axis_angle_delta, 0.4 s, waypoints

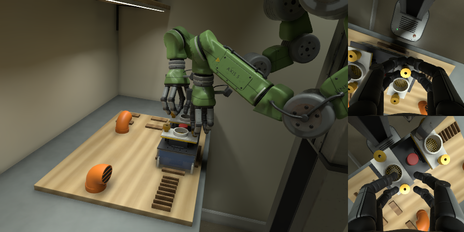R 388 -51 163, -15 25 -96, 55 82 12, 33, tips 18 -25 147, 18 24 147, -18 24 146, -18 -25 146. L 292 58 156, -8 -3 -100, -31 95 -1, 0, tips 18 9 143, 18 -5 142, -18 -18 146, -18 17 146. Base. Camera 277 735 473, 14 -91 -39, -98 -19 10

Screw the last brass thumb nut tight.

right position: -0.2 -1.0 -0.4; rotation: 0.02 -0.17 0.99 37.5; gripper: 3.3; thumb: 0.0 0.0 0.0; index: 0.0 0.0 0.0; middle: 0.0 0.0 0.0; ring: 0.0 0.1 0.0
left position: 0.0 1.5 0.1; rotation: 0.01 -0.01 -1.00 50.9; thumb: 0.0 -0.1 -0.1; index: 0.0 0.1 0.0; middle: 0.0 1.5 -0.5; ring: 0.0 -1.4 -0.5
base: 0.0 0.0 0.0
